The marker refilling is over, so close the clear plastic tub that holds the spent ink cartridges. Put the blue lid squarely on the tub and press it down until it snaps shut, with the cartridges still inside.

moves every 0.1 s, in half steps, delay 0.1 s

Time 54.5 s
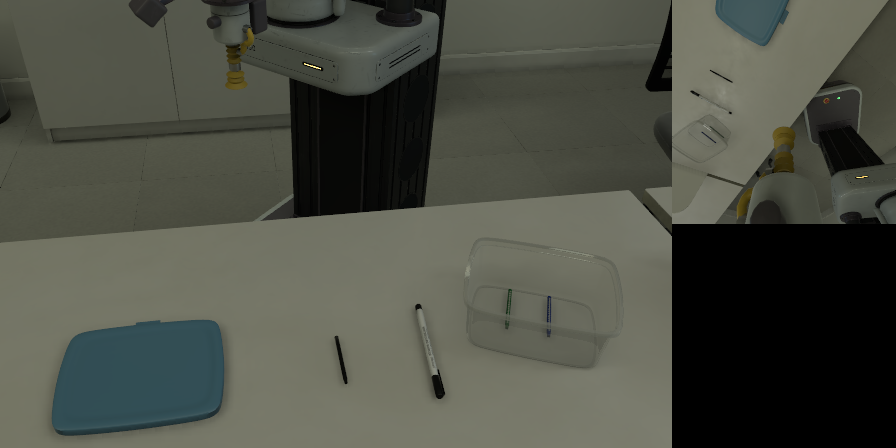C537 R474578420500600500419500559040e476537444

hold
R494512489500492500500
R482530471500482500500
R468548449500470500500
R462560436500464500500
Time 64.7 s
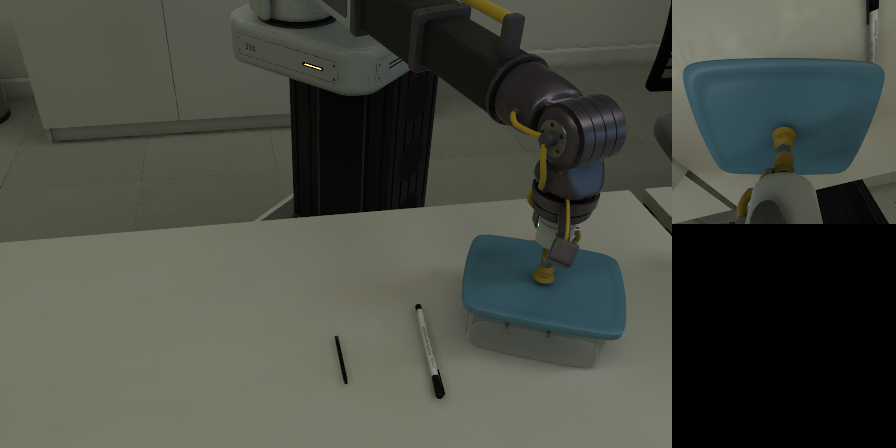C537 R564625396500600499400500503040e553576420

R494434513
R487426527
R479426542
R474436556
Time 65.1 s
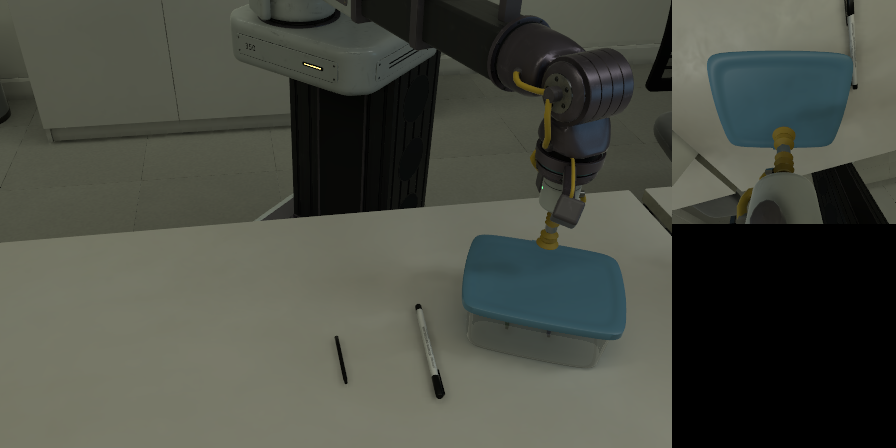C537 R562612400500600499400500503040e551564424

R474452558
R477468551
R483478540
R488488525
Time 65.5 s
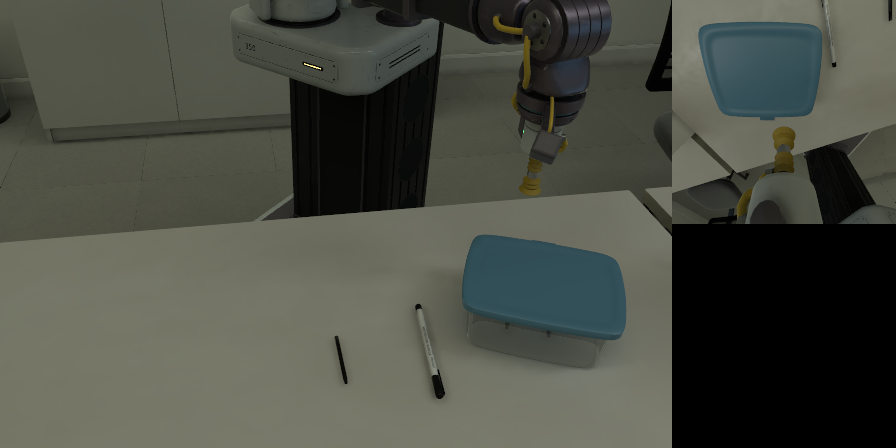C537 R558604409500600499400500503040e547558432

hold
hold
hold
hold
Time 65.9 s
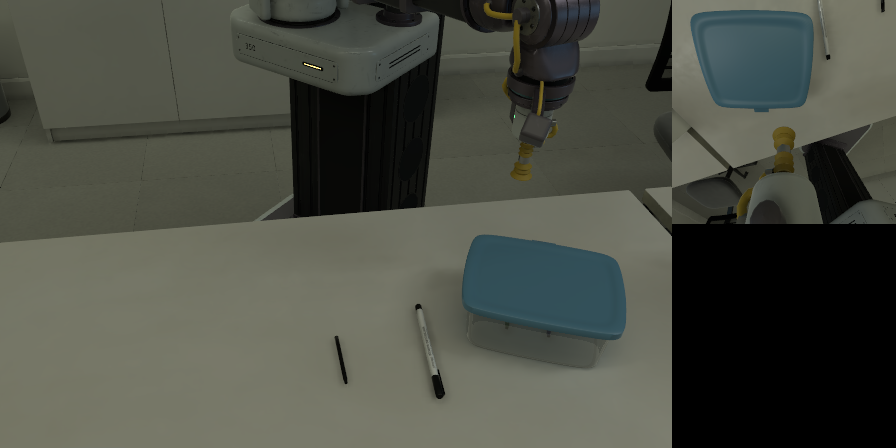C537 R556602412500600499400500503040e546557435

hold
hold
hold
hold
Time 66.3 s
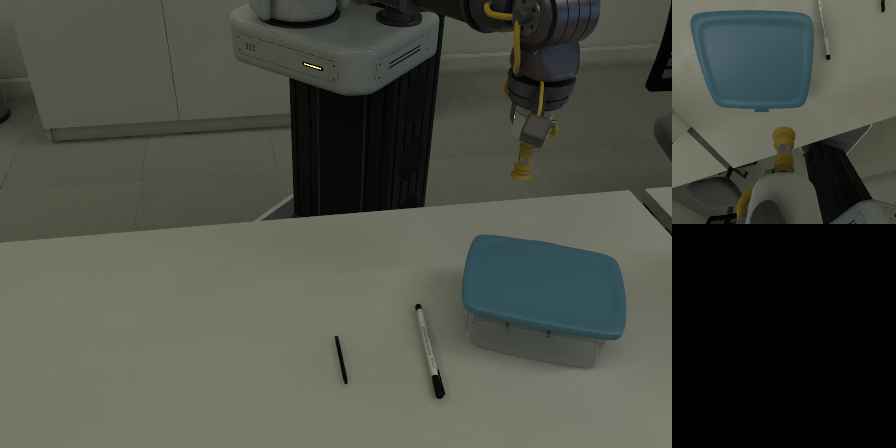C537 R556602412500600499400500503040e546557435

hold
hold
hold
hold
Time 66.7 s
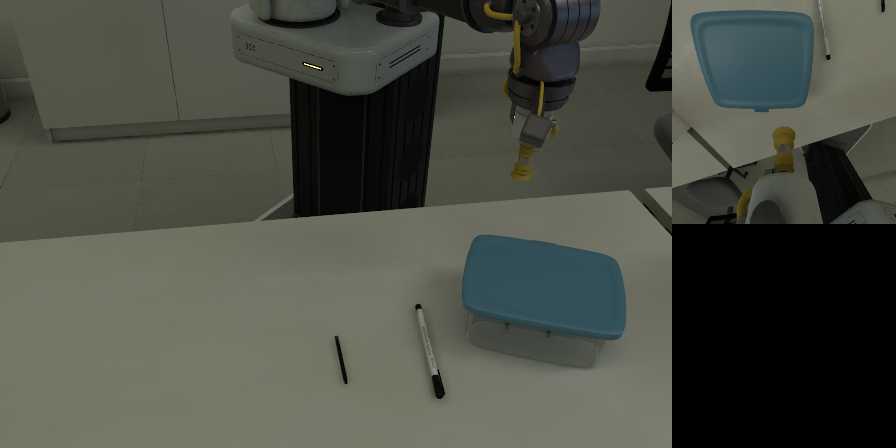C537 R556602412500600499400500503040e546557435

done
